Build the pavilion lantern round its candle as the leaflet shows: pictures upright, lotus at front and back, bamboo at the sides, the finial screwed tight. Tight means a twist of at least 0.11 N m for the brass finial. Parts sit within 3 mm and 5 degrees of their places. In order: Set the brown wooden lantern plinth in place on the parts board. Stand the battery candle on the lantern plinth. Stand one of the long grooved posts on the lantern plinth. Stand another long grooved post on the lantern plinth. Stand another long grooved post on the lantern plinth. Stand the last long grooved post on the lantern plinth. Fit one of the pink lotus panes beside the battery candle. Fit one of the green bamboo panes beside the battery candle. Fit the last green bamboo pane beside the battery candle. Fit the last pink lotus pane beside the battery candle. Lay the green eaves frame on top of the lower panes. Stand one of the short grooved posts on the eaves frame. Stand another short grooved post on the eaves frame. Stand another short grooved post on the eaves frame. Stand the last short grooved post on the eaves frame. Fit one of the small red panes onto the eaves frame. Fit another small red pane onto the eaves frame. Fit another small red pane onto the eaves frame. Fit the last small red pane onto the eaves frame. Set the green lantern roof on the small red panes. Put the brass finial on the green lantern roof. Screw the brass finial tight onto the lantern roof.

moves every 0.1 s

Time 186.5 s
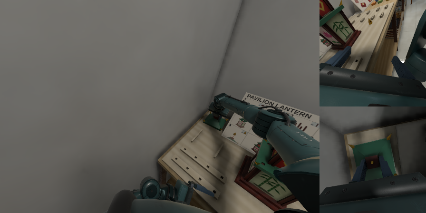C539 R598642402527591532576500434030e586567314 L540634273590539479459555428110e432615237

hold
R500497500500499500500
R500484500500496500500
R500469501500493500500
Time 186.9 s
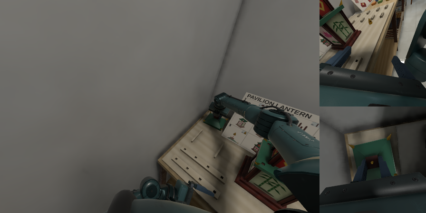C539 R597640402527591533577500436030e588566313 L540634272590539479459555428110e432615236

R500455501500490500500
R498448501500487500500
R498445501500486500500
R499445501500486501500e519475491
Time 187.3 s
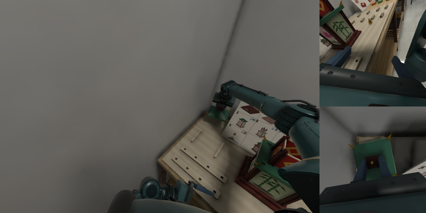C539 R597619403521591537587500451030e598557309 L539634273590539479459555428110e432615237

R499445501500485501500
R499446500500485500500
R498447500500486500500
R498447497501486500500
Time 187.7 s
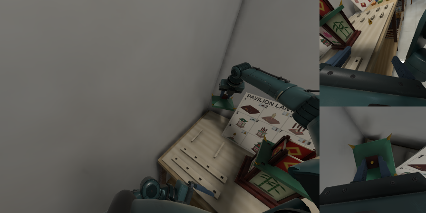C539 R597597403512591540596500470030e604548307 L539634273590539479459555428110e432615237

R498450487501485500500
R499456474500486500500
R500466463500486500500
R500476455500486500500
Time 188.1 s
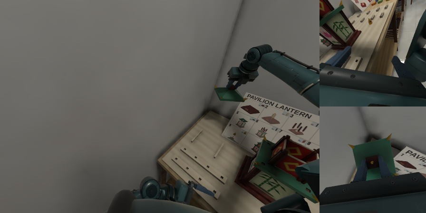C539 R596578393503590543600500492030e612543298 L540634273590539479459555428110e432615237

R500485450499486500500
R500490448499486500500
R501492447500485500500
R502494446500485500500
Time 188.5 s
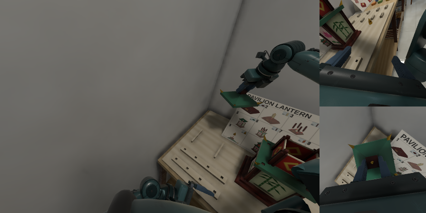C539 R596573371495590542599500513030e624540279 L539634273590539479459555428110e432615236

R505494446499486501500
R508496447499486501500e513493448
R511497448499485500500
R513498448500485500500
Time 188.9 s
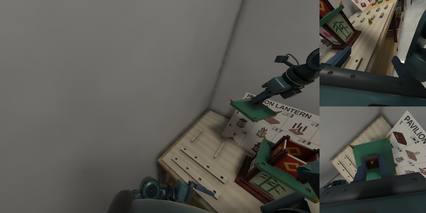C539 R600571349486591540594500534030e630537257 L539634273590539479459555428110e432615237

R516499448499486500500
R517499449499486501500
R519500449500486501500
R520501450500486500500e491507453
